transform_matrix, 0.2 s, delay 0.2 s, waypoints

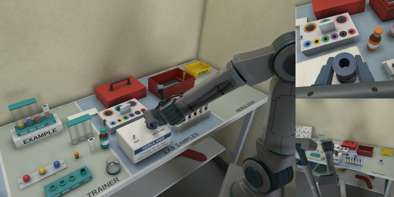R 508 -47 147, 61 -47 -64, -61 -79 0, 38. Camera 163 589 736, 41 -71 -57, -86 -50 1
matrix: 0.506 -0.612 0.607 0.508 -0.391 -0.791 -0.471 -0.047 0.768 0.001 -0.640 0.147; gripper: 0.038

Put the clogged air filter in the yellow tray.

matrix: 0.569 -0.444 0.692 0.558 -0.285 -0.896 -0.341 -0.051 0.771 -0.003 -0.637 0.190; gripper: 0.035
